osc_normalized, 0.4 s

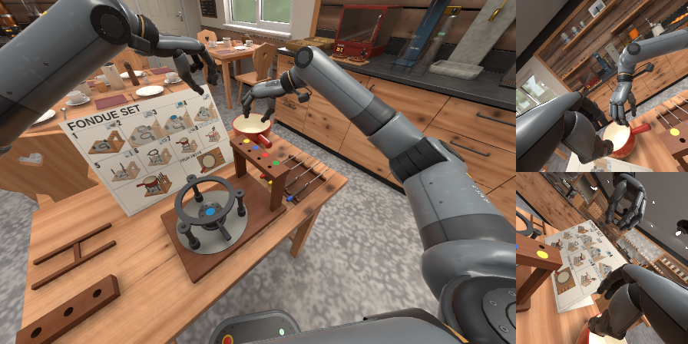R 688 -78 996, 19 28 -94, 23 92 32, 42, tips 17 17 123, 26 76 125, 6 76 124, -15 77 121. L 630 62 1125, 21 -27 -94, -61 72 -34, 26, tips 17 -26 123, 25 -68 125, 6 -68 124, -13 -40 67. Base. Camera 131 -11 1286, 70 -9 -71, -13 -99 0

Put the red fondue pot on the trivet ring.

[0.333, -0.215, -0.280, 0.257, -0.009, -0.350, 0.11, 0.000, 0.000, 0.000, 0.000, 0.000, 0.000, 0.000, 0.000, 0.000, 0.000, 0.000, 0.000, 0.000, 0.000, 0.000, 0.000, 0.000, 0.000, 0.46, 0.000, 0.000, 0.000, 0.000, 0.000, 0.000, 0.000, 0.000, 0.000, 0.000, 0.000, 0.000, 0.000, 0.000, 0.000]
